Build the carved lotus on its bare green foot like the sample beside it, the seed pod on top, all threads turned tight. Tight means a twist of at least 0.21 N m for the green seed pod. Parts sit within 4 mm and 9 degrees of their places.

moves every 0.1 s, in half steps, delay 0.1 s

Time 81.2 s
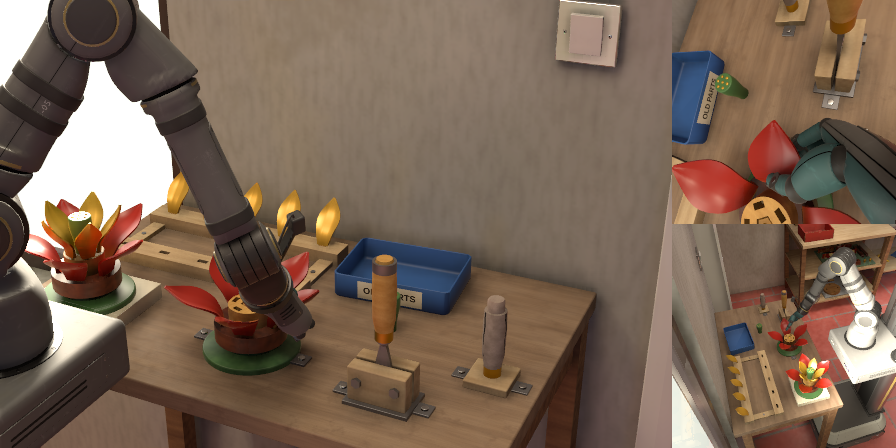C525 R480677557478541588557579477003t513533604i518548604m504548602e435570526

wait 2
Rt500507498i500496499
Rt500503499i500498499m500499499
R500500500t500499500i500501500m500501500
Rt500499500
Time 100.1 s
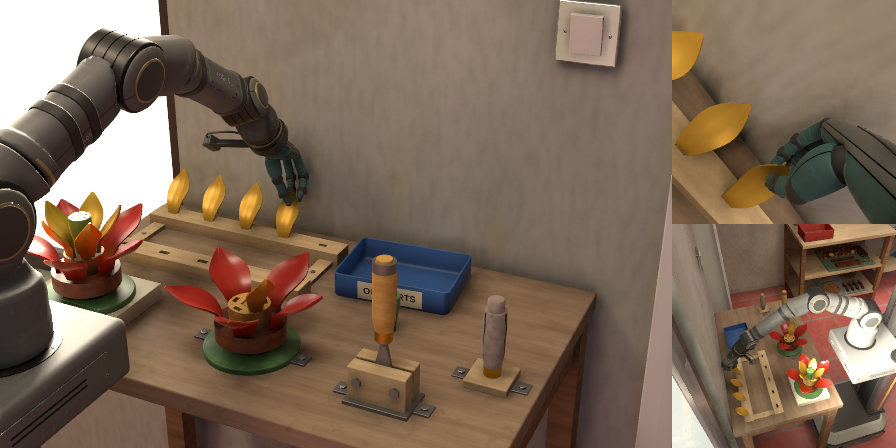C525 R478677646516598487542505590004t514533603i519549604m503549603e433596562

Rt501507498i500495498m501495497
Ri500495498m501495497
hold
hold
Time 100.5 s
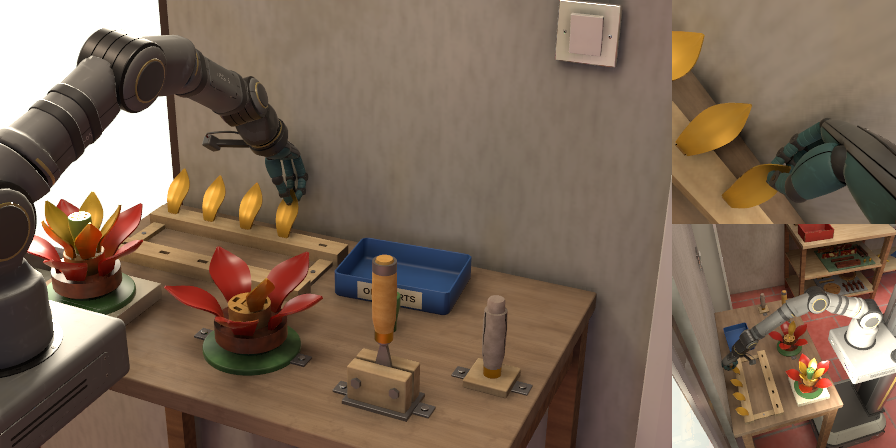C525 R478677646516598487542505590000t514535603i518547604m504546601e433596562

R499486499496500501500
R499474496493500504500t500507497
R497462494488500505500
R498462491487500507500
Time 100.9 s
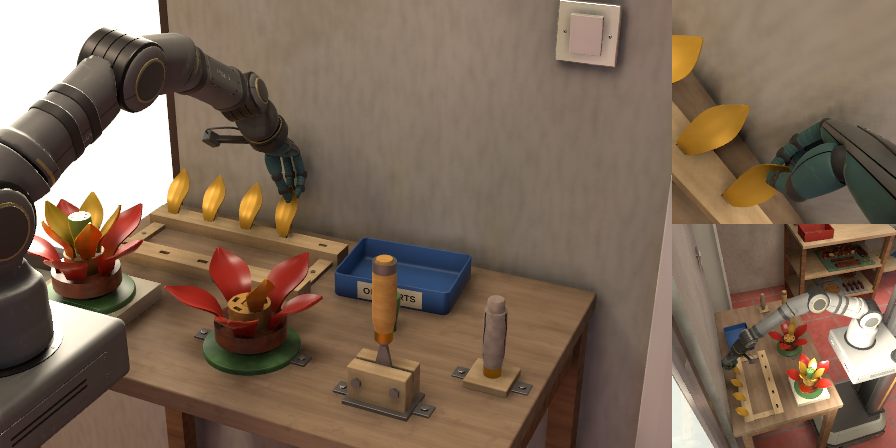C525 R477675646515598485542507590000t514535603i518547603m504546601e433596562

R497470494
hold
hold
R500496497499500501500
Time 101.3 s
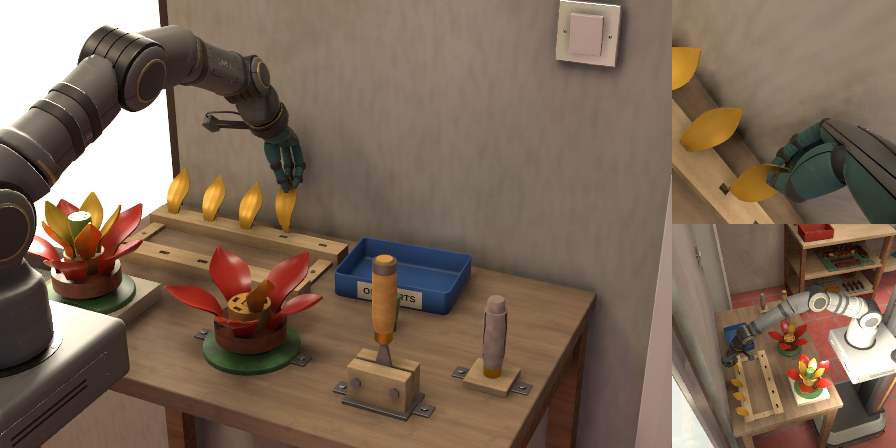C525 R477671645513597480542513590000t514534603i518547603m504545600e433595561

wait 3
R500500500
hold
R500490497
R502470493
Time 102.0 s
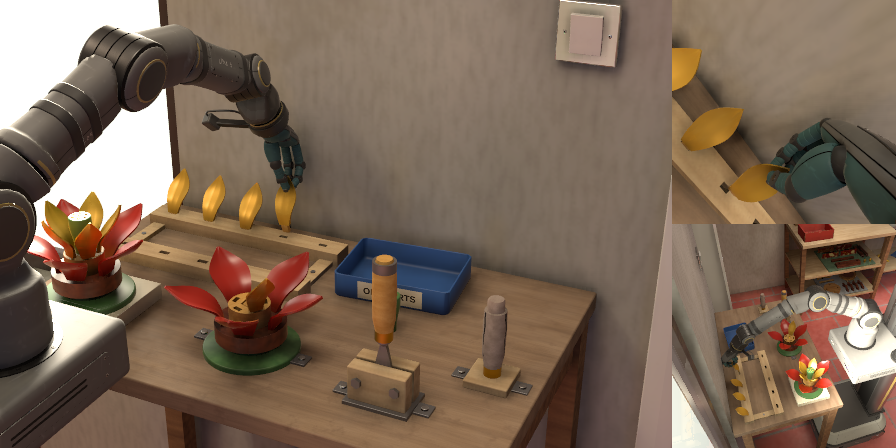C525 R477670645512597480542514590000t514534603i518547603m504545600e434595561

R504448472499508501500
R505432441498520504500
R507428404495534507500
R507432371495546510500
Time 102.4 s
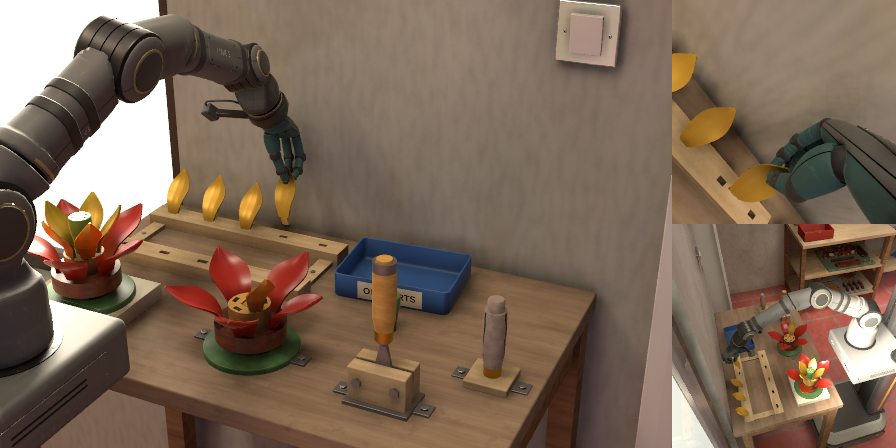C525 R477665642511597479545514588000t514534603i518547603m504545600e433590559

R510444348495552510500
R512456335495554513500
R512468326497556514500
R512476324497556514500
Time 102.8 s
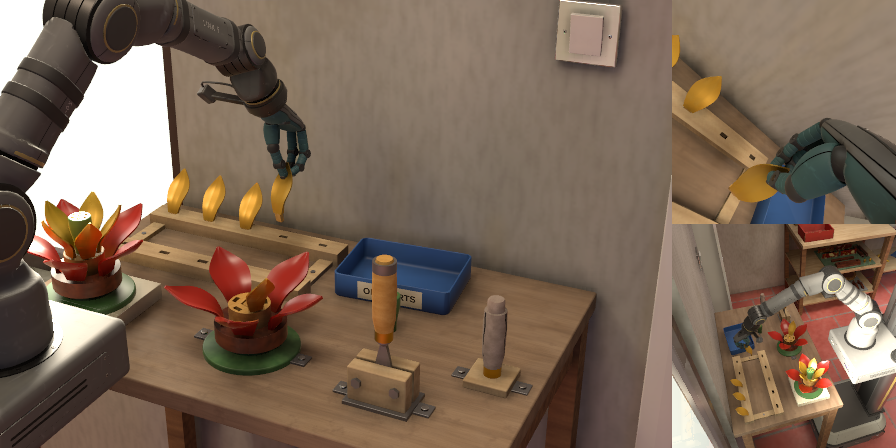C525 R478655621501597476564518575000t514534603i518547603m504545600e428575547

R512484324498556513500
R512490324499556514500
R510496328499556514500
R512504332499556514500
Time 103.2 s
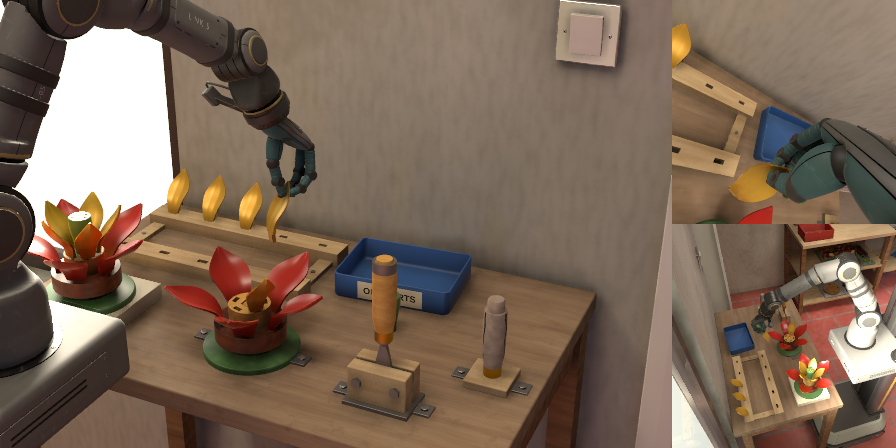C525 R479652594487597477581523553000t514534603i518547603m504545600e422565534

R508514355501550513500
R506528388501538510500
R505538428500524506500
R503544462
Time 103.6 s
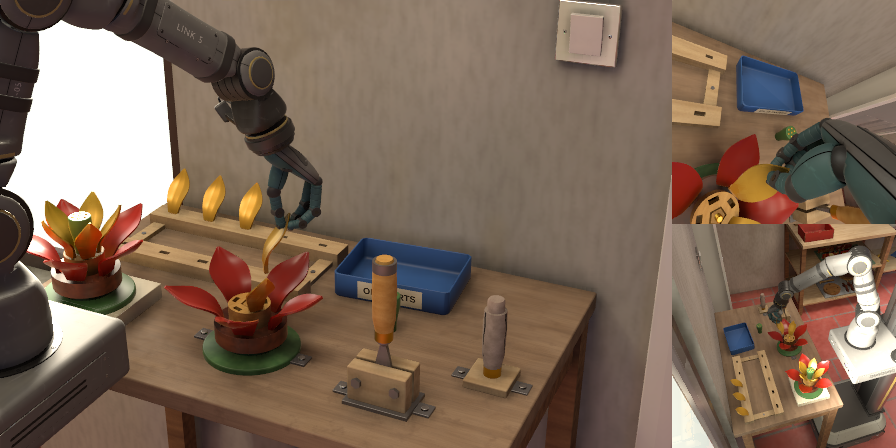C525 R480654571475595483591529530000t514534603i518547603m504545600e417561526

R502538485
R500526494500502500500
hold
hold
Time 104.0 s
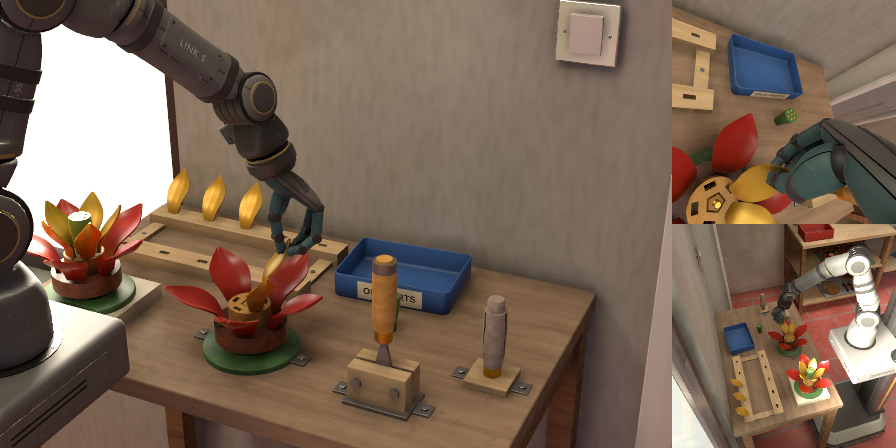C525 R480660566473595484592530525000t514534603i518547603m504545600e418562526

hold
hold
R501502504
R501506504497498500500
R501508504
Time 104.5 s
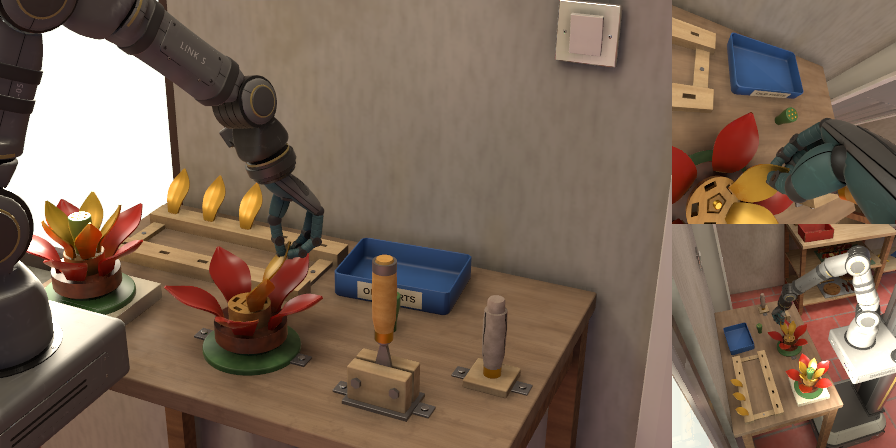C525 R480660566473595485592530525000t514534603i518547603m504545600e418562526

R503510503
R501510501500500500500
R501512501
Re507502496
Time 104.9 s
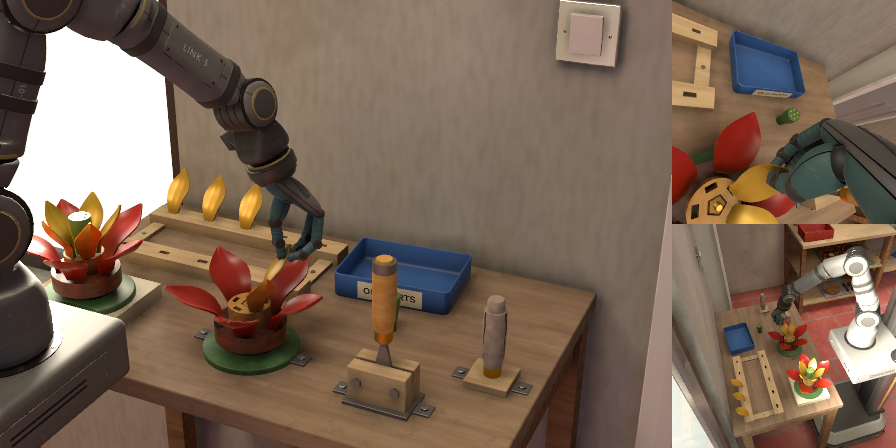C525 R481662567474595484592530525000t514534603i518547603m504545600e419562527

hold
hold
hold
hold
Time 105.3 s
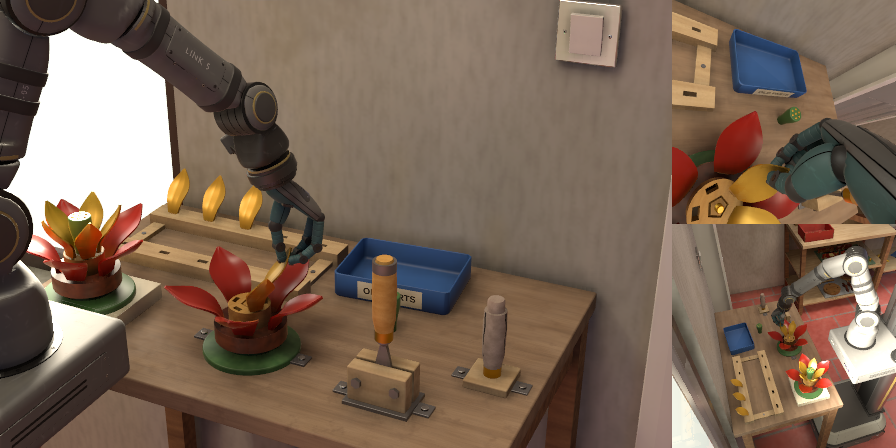C525 R481663567474595484592530525000t514534603i518547603m504545600e420563527

hold
R500502500
R500508500500500497500
R500512500500502497500
R500514500499502496500
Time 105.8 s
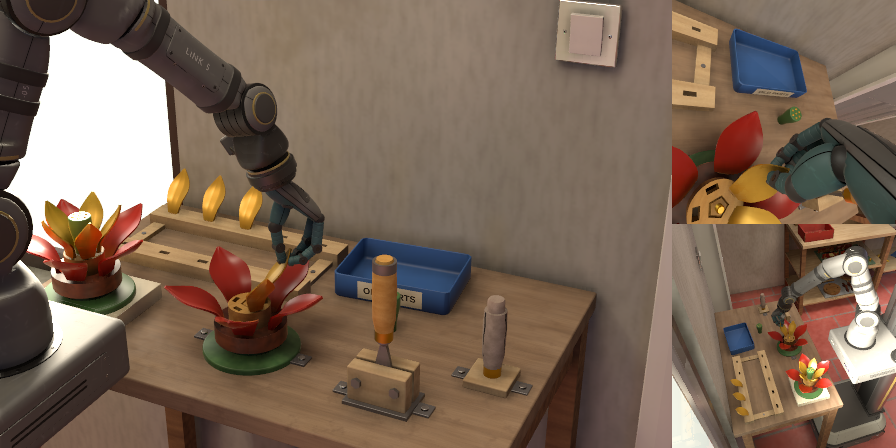C525 R481663567474595484592529525000t514534603i518547603m504545600e420563527

R499514499
hold
hold
hold
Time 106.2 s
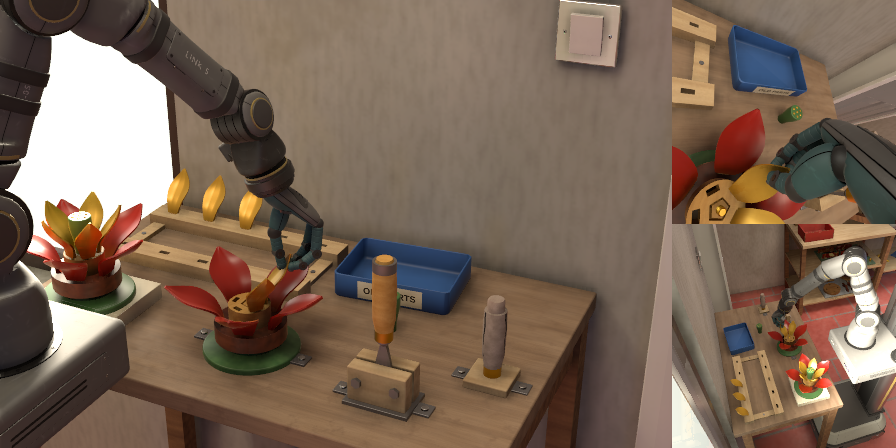C525 R480665566475596484593528524000t514534603i518547603m504545600e421563528

hold
Rt500504498i500498499m500498499
R501500501t500501500i500499500m500499500
Rt500499500i500501500m500501500
Rt500498500i500502500m500502500
R503498500t500498500i500503500m500503500
R503496500
R508484500i500501500
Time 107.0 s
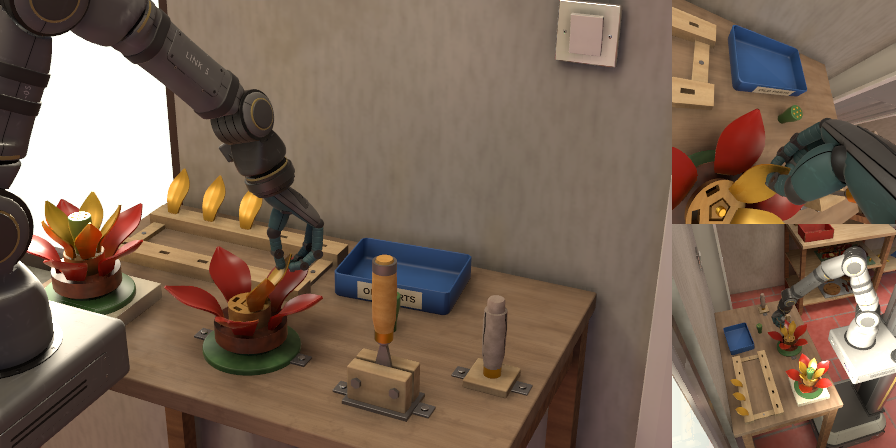C525 R481665567475596484593528524003t514532603i518549603m504547600e421563528

R514470503t500495501i500502501m500503503
R518454502t499494501i499503501m500504503
R518444505t499494501m499505503
R512440513501498499500t499496501i499503501m499504502
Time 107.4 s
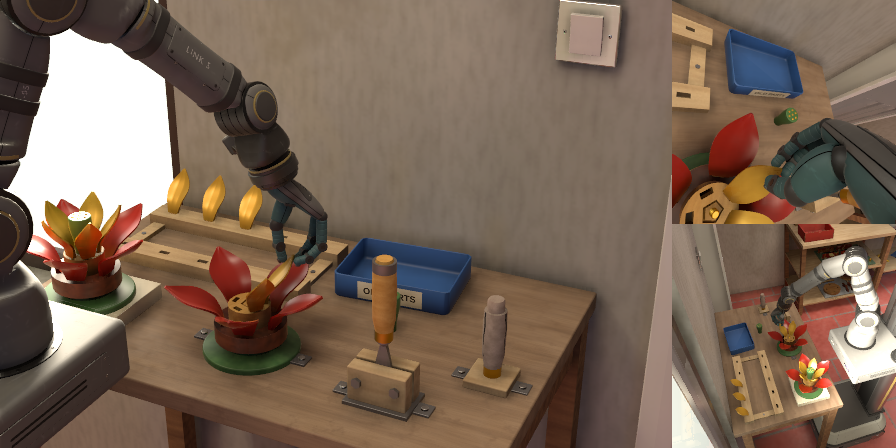C525 R482662567476596484593528524010t514529604i518551604m504550603e420563527

R503440527503494497500i500502501
R489452562509482492500
R477464597518470487500t500499500
R467478630525460483500
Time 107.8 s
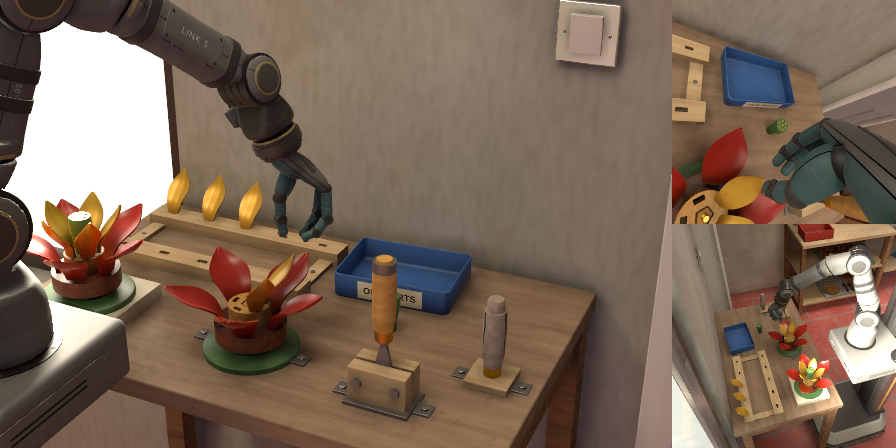C525 R483653570477596484593526527017t513525605i518554605m503554605e417561525

R459490651528456483500
R456498659530454483500
R456504665532454484500
R456508665533454486500
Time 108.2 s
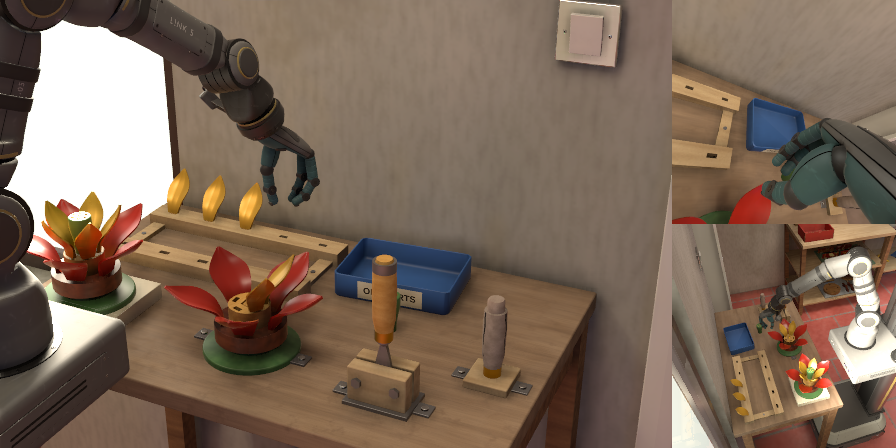C525 R478650592489599494586513549018t513524605i518554605m503554605e417562528

R456512665533454489500
R456518665536454492500
R457522667536454495500
R460530664537452496500
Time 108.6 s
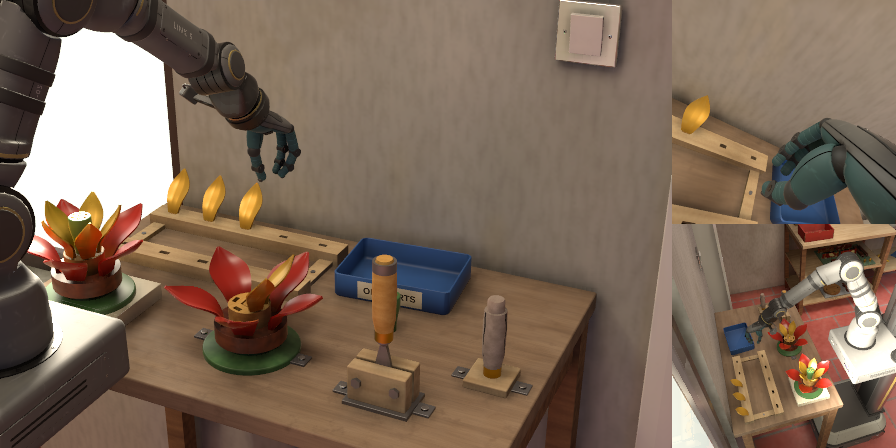C525 R472652617495600508572498570018t513524605i518554605m503554605e422566536

R462538660536454497500
R467554647534456499500
R473566628533462500500
R485572593524472502500
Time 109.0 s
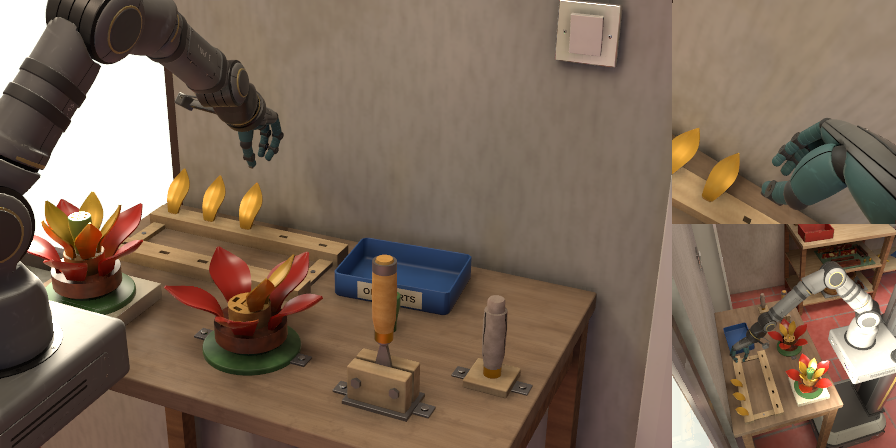C525 R465657643493597524552483584018t513524605i518554605m503554605e433577545

R495574559
R501568531
R502564514
R501556504494500503500
